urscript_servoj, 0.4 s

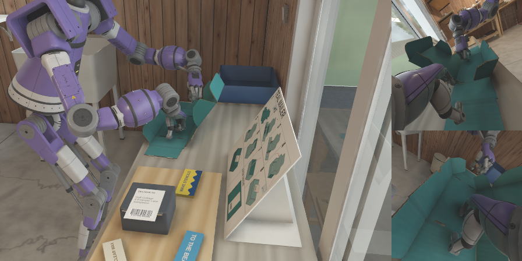R joints 49 31 -38 100 59 -76 -39, 441 -88 0, -2 -10 -99, 23 97 -10, 29, tips 16 16 107, 16 77 106, 6 43 74, -10 40 66. L joints 48 38 -24 84 91 -73 -63, 481 171 37, -2 -27 -96, -28 93 -25, 30, tips 16 -16 107, 16 -78 108, 6 -44 74, -10 -40 66. Torso joints 449. Base. Camera 650 -1244 646, -9 88 -47, 99 11 1
servoj([0.8595, 0.5345, -0.6604, 1.7387, 1.0254, -1.3257, -0.6818]) # right
rq_move(177) # right
set_thumb([0.016, 0.016, 0.107]) # right
set_index([0.016, 0.077, 0.106]) # right
set_middle([0.006, 0.043, 0.074]) # right
set_ring([-0.010, 0.040, 0.066]) # right
servoj([0.8444, 0.6718, -0.4194, 1.4703, 1.5915, -1.2732, -1.0985]) # left
rq_move(176) # left
set_thumb([0.016, -0.016, 0.107]) # left
set_index([0.016, -0.078, 0.108]) # left
set_middle([0.006, -0.044, 0.074]) # left
set_ring([-0.010, -0.040, 0.066]) # left
set_torso([0.449])
set_base([0.000, 0.000, 0.0000])

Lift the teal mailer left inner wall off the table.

servoj([0.8583, 0.5277, -0.6817, 1.7122, 0.9982, -1.3294, -0.6848]) # right
rq_move(163) # right
set_thumb([0.016, 0.016, 0.108]) # right
set_index([0.014, 0.088, 0.112]) # right
servoj([0.9700, 0.7119, -0.5235, 1.3499, 1.5540, -1.5022, -1.4368]) # left
rq_move(177) # left
set_index([0.016, -0.077, 0.107]) # left
set_base([0.000, 0.000, -0.0001])
